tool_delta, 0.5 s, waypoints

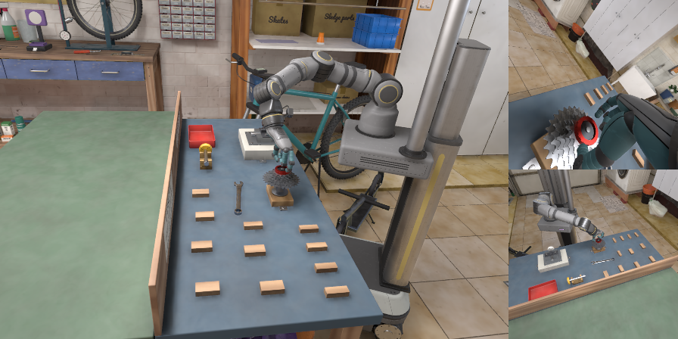R 107 470 875, 1 100 0, 39 0 -92, 32, tips 13 9 93, 13 71 95, 5 36 62. Base. Camera 1377, 3 48 87, 100 -6 0

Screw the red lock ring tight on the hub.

R499505511500500500487t500506498i501493497m500500498 B500500500
